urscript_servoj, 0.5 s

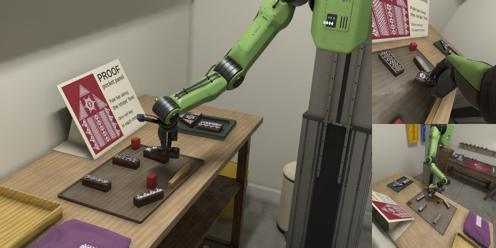R joints 15 27 64 -113 139, 353 -457 100, -4 -3 -100, -89 -44 5, 25, tips 15 27 124, 24 66 125, 6 66 125, -10 42 56. Torso joints 877. Base. Camera 1646 451 854, -78 -50 -39, -55 83 3
servoj([0.2676, 0.4664, 1.1158, -1.9705, 2.4215])
rq_move(190)
set_thumb([0.015, 0.027, 0.124])
set_index([0.024, 0.066, 0.125])
set_middle([0.006, 0.066, 0.125])
set_ring([-0.010, 0.042, 0.056])
set_torso([0.877])
set_base([0.000, 0.000, 0.0000])

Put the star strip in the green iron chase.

servoj([0.0839, 0.5399, 1.3516, -1.9549, 2.2762])
rq_move(229)
set_thumb([0.017, 0.046, 0.118])
set_index([0.023, 0.056, 0.123])
set_middle([0.006, 0.058, 0.121])
set_base([0.000, 0.000, 0.0001])
